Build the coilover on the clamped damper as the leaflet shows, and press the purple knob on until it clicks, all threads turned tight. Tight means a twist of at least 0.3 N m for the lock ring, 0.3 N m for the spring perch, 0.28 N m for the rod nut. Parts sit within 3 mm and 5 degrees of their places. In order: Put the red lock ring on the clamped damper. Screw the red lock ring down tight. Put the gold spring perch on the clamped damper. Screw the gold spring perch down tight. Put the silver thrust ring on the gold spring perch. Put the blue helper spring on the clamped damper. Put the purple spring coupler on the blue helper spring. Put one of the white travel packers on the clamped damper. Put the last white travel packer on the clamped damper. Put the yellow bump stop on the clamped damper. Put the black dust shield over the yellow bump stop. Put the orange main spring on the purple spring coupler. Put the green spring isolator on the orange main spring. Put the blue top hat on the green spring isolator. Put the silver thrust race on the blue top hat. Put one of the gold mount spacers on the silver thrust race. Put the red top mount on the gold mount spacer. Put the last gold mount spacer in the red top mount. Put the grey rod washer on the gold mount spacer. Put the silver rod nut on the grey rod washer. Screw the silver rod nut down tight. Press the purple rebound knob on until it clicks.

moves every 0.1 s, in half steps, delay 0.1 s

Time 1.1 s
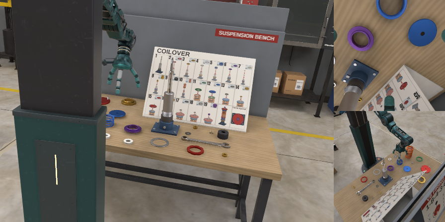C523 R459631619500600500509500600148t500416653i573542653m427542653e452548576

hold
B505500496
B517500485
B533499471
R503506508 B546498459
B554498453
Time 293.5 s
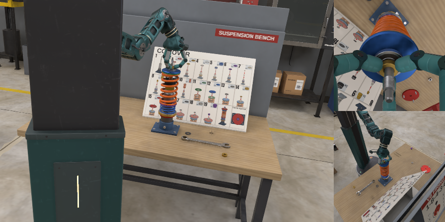C523 R517602612499600500400500492019t500481635i515509635m485509636e476570554

Ri495493495m504493496
Rt500503498i497496497m503496497
Rt500501500i499499500m501499500
Rt500499500i501500500m499500500
Rt500498500i501501500m499501500
Rt500498500i502501500m498501500
Rt500497500i502501500m498501500
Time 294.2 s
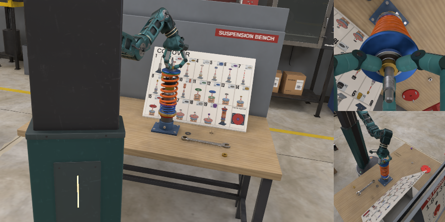C523 R517602612500600500400500492022t500480636i516509636m484509636e476570554

Rt500493500i507504500m493504500
Rt500495500
hold
Rt500499501
hold
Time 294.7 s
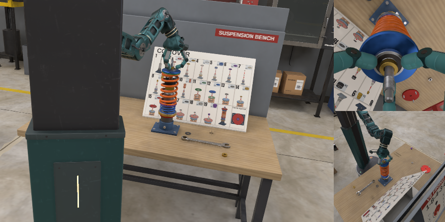C523 R517602612500600500400500492036t500473636i523513636m477513636e476570554

hold
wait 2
R500486500
R498470500
R496448502
R491434505t500498500i502501501m498501501
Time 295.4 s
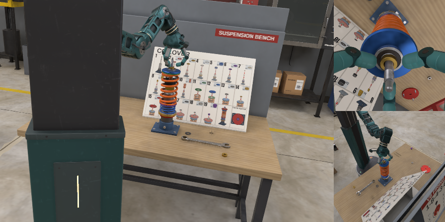C523 R517598612499600500400499492038t500473637i524514636m477513636e476568555

R472442520498494500500t500493502i507504504m493504504
R449462535498490500500t500490508i512507512m488507512
R423492547500486500500t500483516i512507514m488507514
R405516554500484500500t500482513i516509512m484509512
R395538547500484500500t500481507i515509506m484509506
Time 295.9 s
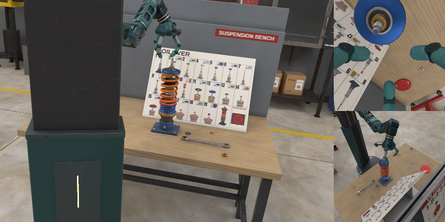C523 R505588620500600500401500484067t500458649i536521649m464521649e471559560

R394550538500484500500t500483501i516509502m483510502
R395560527500484502500t500485500i513508500m487508500
R392562518500484502500
R393564510502486500500
R391564506502486500500
